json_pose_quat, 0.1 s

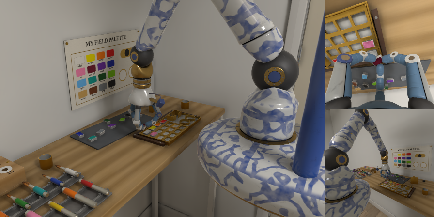R 461 26 41, 1 0 -100, 69 72 1, 17, tips 0 -18 133, 12 7 132, -14 10 133. Base. Camera -77 761 474, 49 -79 -37, -85 -53 1
{"arm": {"position": [0.461, 0.026, 0.041], "rotation": [0.007, 0.374, 0.927, 0.001], "gripper": 0.017, "thumb": [0.000, -0.018, 0.133], "index": [0.012, 0.007, 0.132], "middle": [-0.014, 0.010, 0.133]}, "base": [0.000, 0.000, 0.000]}

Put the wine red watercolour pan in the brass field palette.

{"arm": {"position": [0.436, -0.014, 0.037], "rotation": [0.001, 0.473, 0.881, -0.002], "gripper": 0.002, "thumb": [0.000, -0.015, 0.131], "index": [0.011, 0.006, 0.132], "middle": [-0.011, 0.006, 0.131]}}
